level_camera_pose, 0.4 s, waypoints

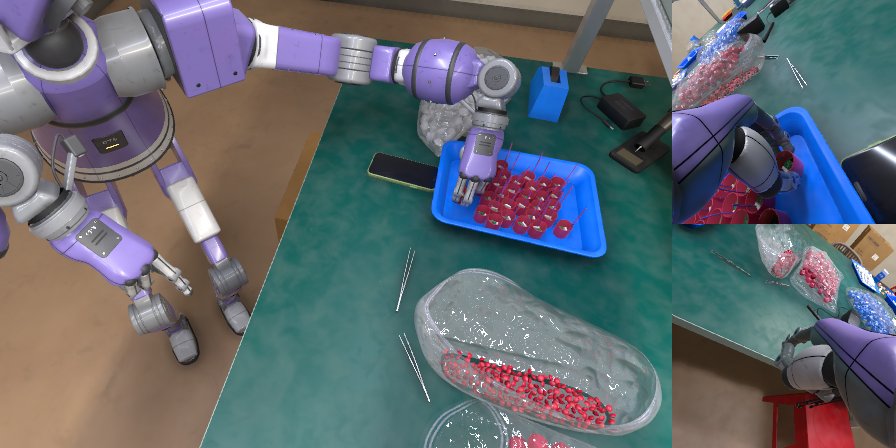R -271 545 313, -9 99 5, 91 10 -40, 0, tips 33 78 95, 29 110 122, 5 40 64, -10 38 59. L 257 663 586, 0 100 0, 25 0 97, 21, tips 15 -27 124, 23 -63 125, 6 -63 125, -10 -43 55. Camera 1453, 1 80 61, 100 -1 0
R432636328491599505591510460000t500500500i500500500m500500500r500500500 L564666397500600500525500597021t500500500i500500500m500500500r500500500

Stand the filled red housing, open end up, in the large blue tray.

L564667397500600500525500597006t501484496i499507498m500509496
